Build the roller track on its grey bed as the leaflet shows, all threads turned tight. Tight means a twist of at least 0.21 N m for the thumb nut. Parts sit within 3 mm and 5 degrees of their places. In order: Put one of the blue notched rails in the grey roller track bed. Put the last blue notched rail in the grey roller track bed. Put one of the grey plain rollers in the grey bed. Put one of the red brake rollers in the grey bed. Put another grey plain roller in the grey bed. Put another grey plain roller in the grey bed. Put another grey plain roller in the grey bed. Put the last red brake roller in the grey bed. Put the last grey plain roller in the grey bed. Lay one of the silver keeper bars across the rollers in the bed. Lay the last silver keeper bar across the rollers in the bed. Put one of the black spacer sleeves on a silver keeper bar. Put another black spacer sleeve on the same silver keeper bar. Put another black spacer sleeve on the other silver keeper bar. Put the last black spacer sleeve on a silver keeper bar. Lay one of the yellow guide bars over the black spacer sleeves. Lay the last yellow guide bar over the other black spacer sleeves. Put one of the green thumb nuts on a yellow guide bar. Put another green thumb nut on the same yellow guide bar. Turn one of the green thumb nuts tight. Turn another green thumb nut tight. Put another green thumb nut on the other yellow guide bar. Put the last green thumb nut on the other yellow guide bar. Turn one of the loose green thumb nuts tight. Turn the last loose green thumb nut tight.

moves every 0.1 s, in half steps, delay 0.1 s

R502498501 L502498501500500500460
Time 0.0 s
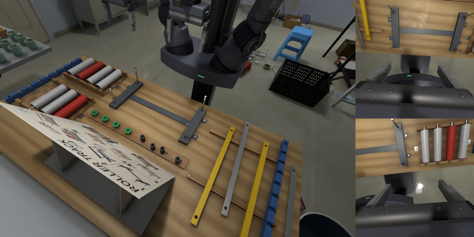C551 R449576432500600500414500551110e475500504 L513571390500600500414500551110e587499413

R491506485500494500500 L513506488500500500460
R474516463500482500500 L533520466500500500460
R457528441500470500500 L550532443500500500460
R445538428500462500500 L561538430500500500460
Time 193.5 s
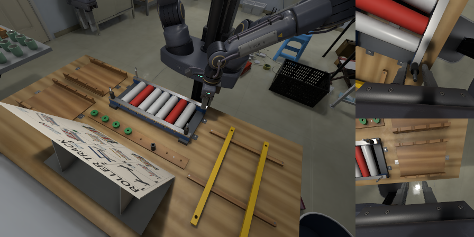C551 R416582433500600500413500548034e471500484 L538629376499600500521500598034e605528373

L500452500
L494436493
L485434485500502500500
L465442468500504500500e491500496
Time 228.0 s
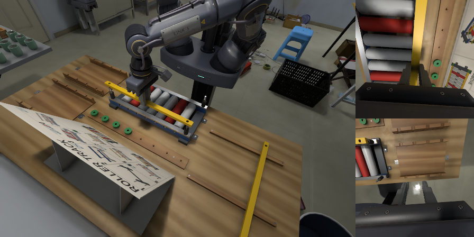C551 R415582433500600500413500548034e471500484 L478614361500600500449500414017e551530380

L504498500
hold
hold
L502498501
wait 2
L502500501502496501500
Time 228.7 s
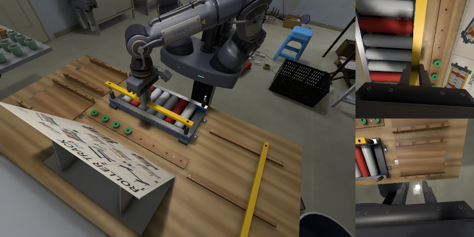C551 R415582433500600500413500548034e471500484 L479614361500600500449500414017e551530380

L502502501502494501500
L502504501
L502508501
L502510501
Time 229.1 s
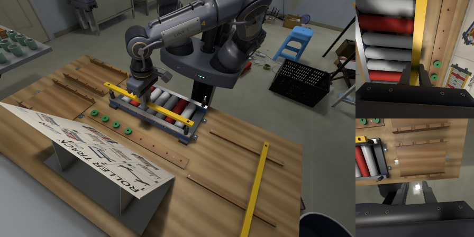C551 R415582433500600500413500548034e471500484 L478615361500600500452500413017e550530380

L502510501
L504508502
L504508502
L502510501
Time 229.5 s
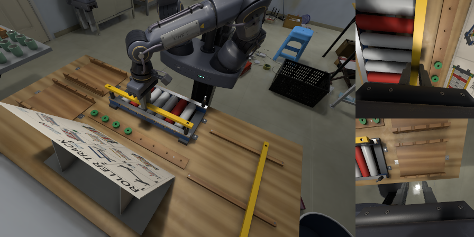C551 R415582433500600500413500548034e471500484 L479617361500600500452500413017e550531380

L502510501
L502510501
L502510501
L504510502
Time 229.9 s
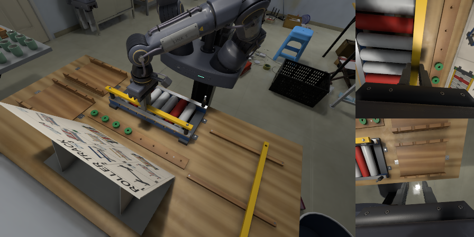C551 R415582433500600500413500548034e471500484 L478620361500600500452500413017e549532379

L504508502
L502508501
L502506501
hold
